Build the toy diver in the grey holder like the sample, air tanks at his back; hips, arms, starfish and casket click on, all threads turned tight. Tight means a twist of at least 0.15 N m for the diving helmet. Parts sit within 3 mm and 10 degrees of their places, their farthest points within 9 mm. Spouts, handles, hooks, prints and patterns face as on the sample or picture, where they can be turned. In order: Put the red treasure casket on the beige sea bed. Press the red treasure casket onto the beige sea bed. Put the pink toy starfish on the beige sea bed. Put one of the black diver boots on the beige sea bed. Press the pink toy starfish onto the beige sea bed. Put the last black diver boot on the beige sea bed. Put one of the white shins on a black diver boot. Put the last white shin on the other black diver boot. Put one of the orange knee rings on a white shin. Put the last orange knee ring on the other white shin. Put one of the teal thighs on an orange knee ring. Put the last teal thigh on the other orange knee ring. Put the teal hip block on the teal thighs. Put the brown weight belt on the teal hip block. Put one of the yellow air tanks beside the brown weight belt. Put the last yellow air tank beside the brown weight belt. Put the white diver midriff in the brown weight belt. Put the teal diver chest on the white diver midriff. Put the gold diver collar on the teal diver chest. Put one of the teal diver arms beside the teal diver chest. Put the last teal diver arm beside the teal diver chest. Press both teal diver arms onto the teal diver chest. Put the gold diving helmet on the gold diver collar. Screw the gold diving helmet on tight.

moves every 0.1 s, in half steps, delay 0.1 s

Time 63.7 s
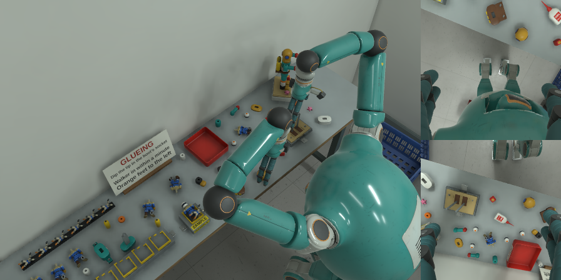C553 R573797507499600500448499414126t500425646i512574647m488574647e638752543 L545798450500600500552500585126t500575645i512426647m488426647e501757392

hold
B500498495
B499494481
B499489464
B498485449
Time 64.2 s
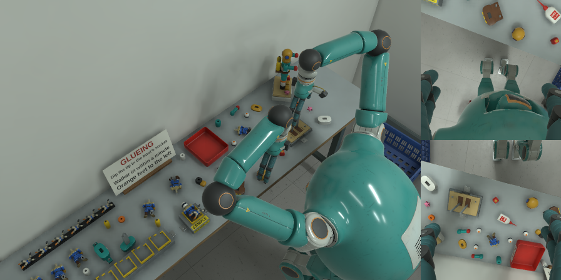C553 R579797511499600500444500417126t500425646i512574647m488574647e646752544 L548798455500600500557500582126t500575645i512426647m488426647e501757401

B497482440
B497481436
B497482440
B498484449
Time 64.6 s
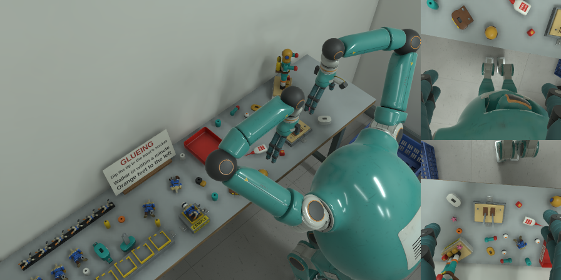C553 R602797524499600500429499430126t500425646i512574647m488574647e674752543 L561798474500600500571500570126t500575645i512426647m488426647e504757429

B499488462
B499494479
hold
hold
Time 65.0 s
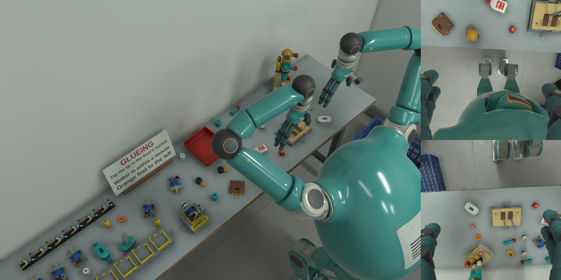C553 R612797527499600500424499435126t500425646i512574647m488574647e684752541 L567798482499600500576500564126t500575645i512426647m488426647e507757441

hold
hold
hold
hold
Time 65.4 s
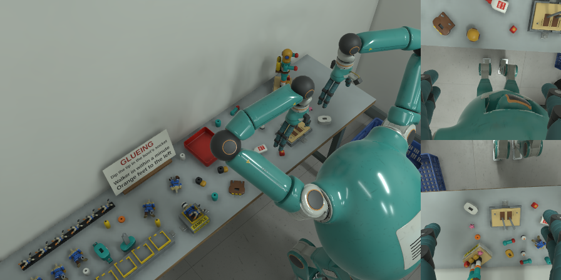C553 R611797527499600500424499435126t500425646i512574647m488574647e684752541 L566798481500600500576500565126t500575645i512426647m488426647e506757440

hold
hold
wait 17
L500510506500494500500t500492500i500509500m500509500
L500526514500488500500t500488500i500512500m500512500
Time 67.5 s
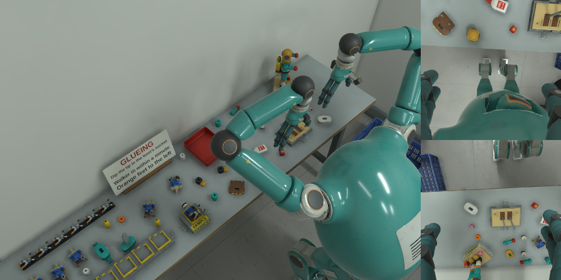C553 R611797527499600500424499435126t500425646i512574647m488574647e684752541 L566799481500600500575500566126t500574646i512428647m488428647e506757441

L500548524500478500500t500488500i500511500m500511500
L501568536500466500500t500491499i500511499m500511499
L499588546500456500500t500493500i500511500m500511500
L499600550500452500500t500494500i500511500m500511500e501526536
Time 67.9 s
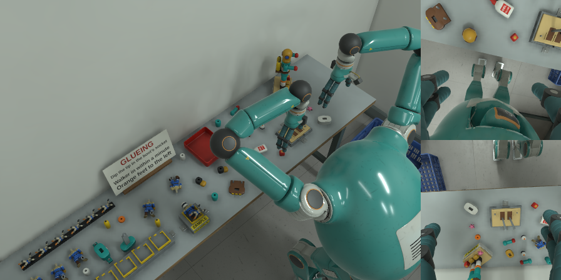C553 R611797527499600500424499435126t500425646i512574647m488574647e684752541 L567811487500600500561500580102t500561646i512441647m488441647e506760444

L499604552502450500500t500494500i500512500m500512500
L499604554502448500500t500493500i500512497m500512497
L501604554500448500500t500493500i500512493m500512493
L501600552500450500500t500492500i500513487m500513487
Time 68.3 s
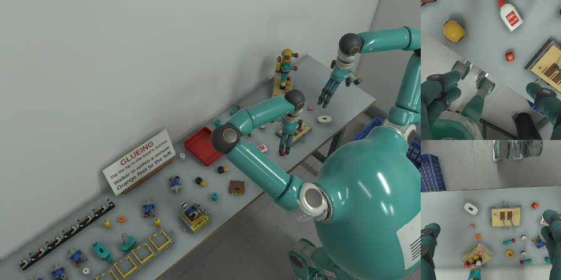C553 R611797527499600500424500435126t500425646i512574647m488574647e684752541 L566834499500600500526500597080t500554646i512456645m488456645e507767454

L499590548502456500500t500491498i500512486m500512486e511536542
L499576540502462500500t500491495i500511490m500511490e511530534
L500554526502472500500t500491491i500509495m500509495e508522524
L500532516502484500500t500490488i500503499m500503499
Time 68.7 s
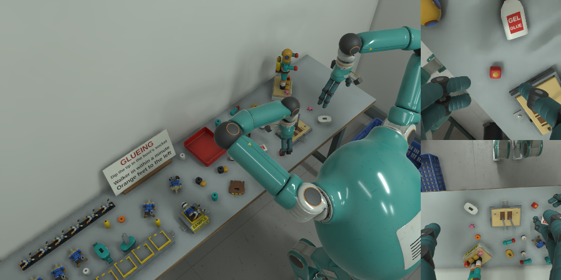C553 R611797527499600500424500435126t500425646i512574647m488574647e684752541 L566854509500600500492501600052t500541641i512472631m488472631e509776465

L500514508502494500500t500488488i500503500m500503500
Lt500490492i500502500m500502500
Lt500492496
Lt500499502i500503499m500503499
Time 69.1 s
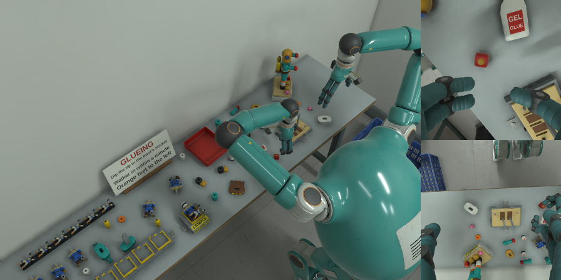C553 R611797527499600500424499435126t500425646i512574647m488574647e684752541 L566856510500600500489500599037t500529630i512475631m488475631e510777466

Lt500493500i500510496m500510496
L498500498t500499500i500500501m500500501
L490500492500504500500t500498498i500498501m500498501
L478500484500508500500
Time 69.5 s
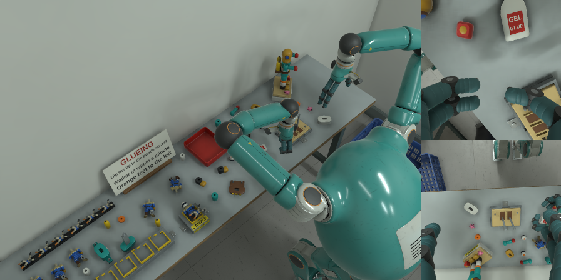C553 R611797527499600500424499435126t500425646i512574647m488574647e684752541 L566855509500600500491500600030t500526630i512478630m488478630e509777465

L466498473500514500500
L460498467500516500500
L466500473498514502500
L478502482498510502500
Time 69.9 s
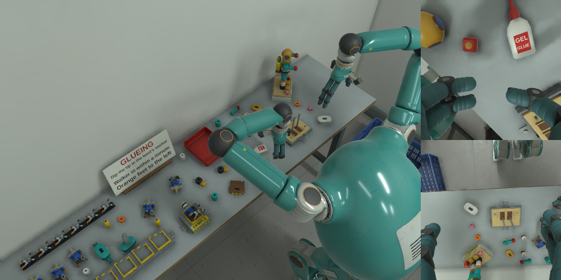C553 R611797527499600500424499435126t500425646i512574647m488574647e684752541 L558855503500600500501500600033t500526629i512476631m488476631e503778457

L490500492500504500500
L498500498
hold
hold
L498500500500492500500
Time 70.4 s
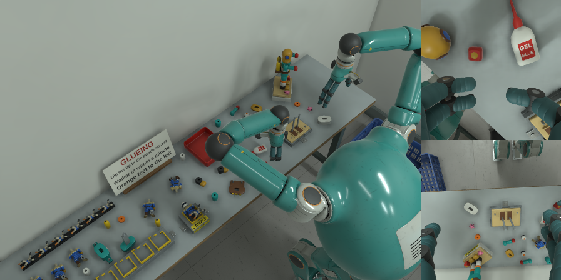C553 R611797527499600500424499435126t500425646i512574647m488574647e684752541 L557855502500600500503500600033t500526629i512476631m488476631e502778455

L496500498500480500500
L494500494500464500500
L490500492500448500500e498488488
L486500490500432500500e498484484
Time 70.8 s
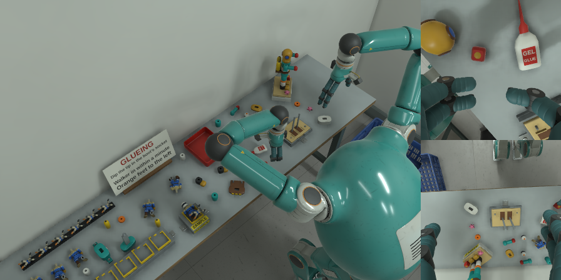C553 R611797527499600500424499435126t500425646i512574647m488574647e684752541 L556855502500600500487500599033t500526629i512476631m488476631e501778454

L484498490500422500500
L484498490500416500500
L484500488500416500500
L484502486500416500500
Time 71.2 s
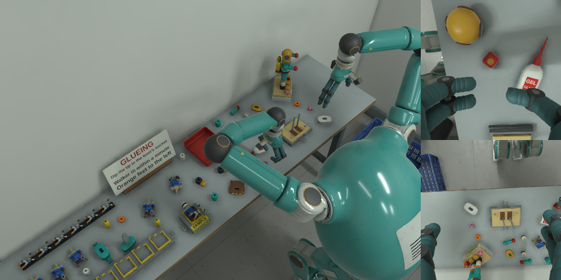C553 R611797527499600500424499435126t500425646i512574647m488574647e684752541 L552855500500600500436500577033t500526629i512476631m488476631e501775450

L484500488500418498500e496490480
L486500490500426498500e498486482
L488500492500438500500
L492500494500458500500
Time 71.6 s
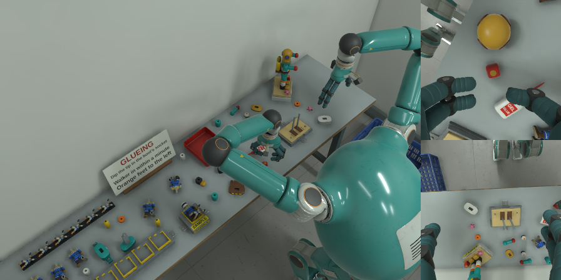C553 R611797527499600500424499435126t500425646i512574647m488574647e684752541 L549855497501600500403500526033t500526629i512476631m488476631e499773446

L494500496500474500500
hold
hold
hold
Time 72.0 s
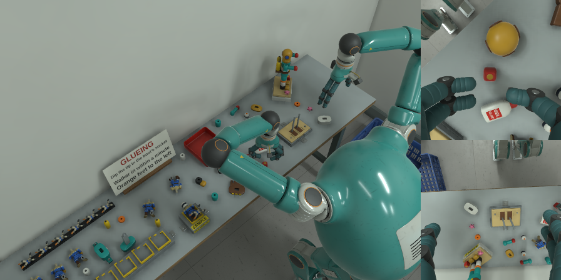C553 R611797527499600500424499435126t500425646i512574647m488574647e684751541 L548855496500600500400500504033t500526629i512476631m488476631e499773444

L502510500500500500500
L502522500
L500538498498498500500
L500552498
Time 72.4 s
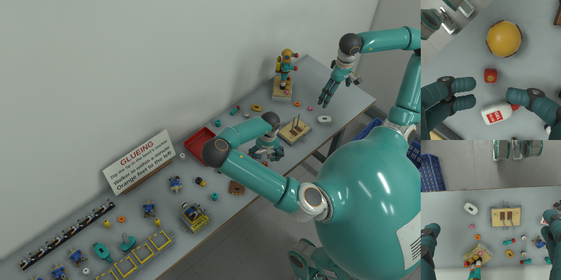C553 R611797527499600500424499435126t500425646i512574647m488574647e684751541 L548859496500600500400500503033t500526629i512476631m488476631e499775446

L500550500
L500540500
L500528500e502508510
L500518500
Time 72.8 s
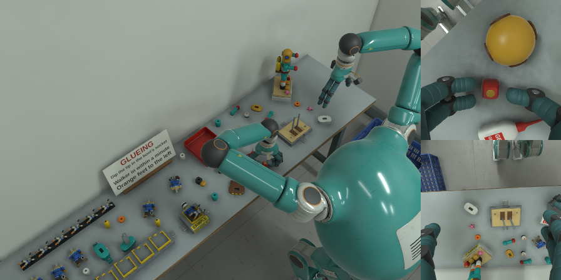C553 R611797527499600500424499435126t500425646i512574647m488574647e684752541 L548869496500600499400500503033t500526629i512476631m488476631e498779449

hold
L500502500
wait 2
L500498500
L500496500t500496500i500504500m500504500
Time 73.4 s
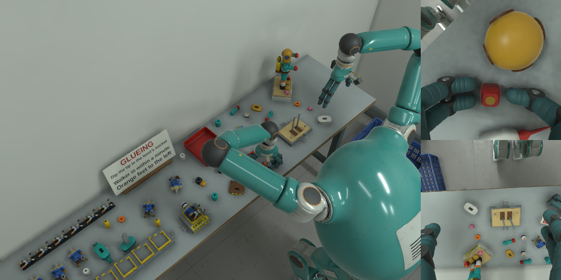C553 R611797527499600500424499435126t500425646i512574647m488574647e684752541 L548870496500600500400500503033t500526629i512476630m488476630e498780450

L500496500t500495500i500505500m500505500
hold
Lt500497500i500505500m500505500
Lt500498500i500505500m500505500
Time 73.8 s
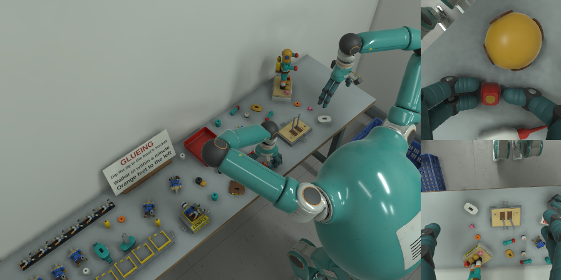C553 R611797527499600500424499435126t500425646i512574647m488574647e684752541 L548870496500600500400500503024t500521629i512480630m488480630e499779450

Lt500498500i500505500m500505500
Lt500497500i500505500m500505500
Lt500496500i500505500m500505500
Lt500500499i500501500m500501500
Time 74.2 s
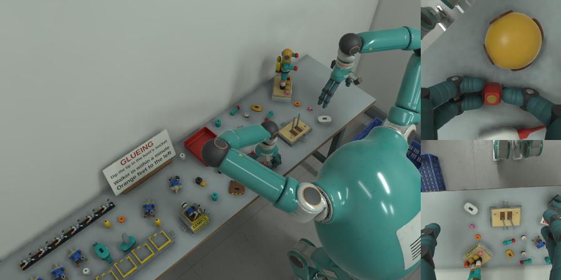C553 R611797527499600500424499435126t500425646i512574647m488574647e684752541 L548869496500600500400500503017t500519630i512485631m488485631e499779450

Lt500498498i500502498m500502498
Lt500495497i500503498m500503498
Lt500494497i500504497m500504497
L500498500t500493497i500505498m500505498
L500490500t500494498
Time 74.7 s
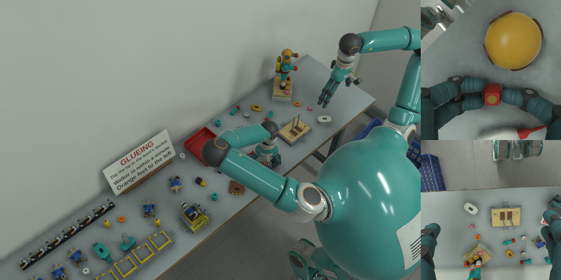C553 R611797527499600500424499435126t500425646i512574647m488574647e684752541 L548870496500600499400500503016t500519629i512485630m488485630e499779449

L500478500
L500460500
L502446500
L500450500
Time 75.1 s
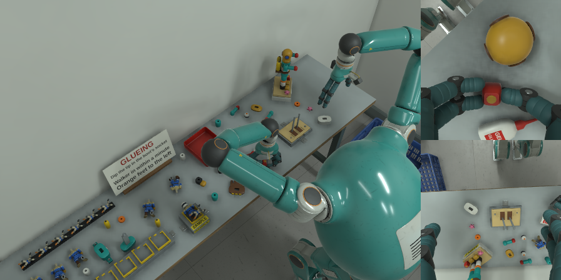C553 R611797527499600500424499435126t500425646i512574647m488574647e684752541 L548865496500600500400500503016t500518629i512485631m488485630e499777448

L500466500
L500482500
hold
hold
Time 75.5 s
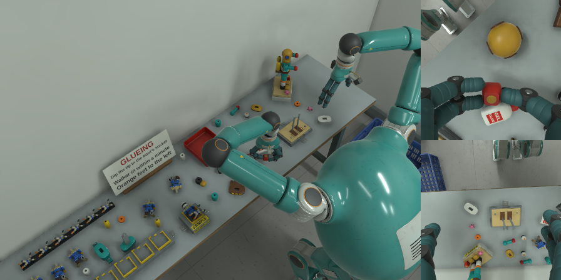C553 R611797527499600500424499435126t500425646i512574647m488574647e684752541 L548856496500600500400500503016t500518629i512485631m488485630e499773445

hold
R502488504
R506478510
R516484524
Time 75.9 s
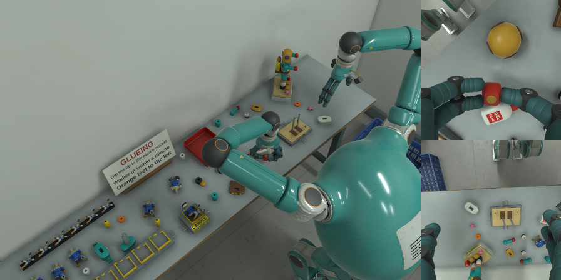C553 R611795528499600500424499435126t500425646i512574647m488574647e684752541 L548856496500600500400500503016t500518629i512485631m488485630e499773445

R525494538
R533506552
R539516561
R549522577
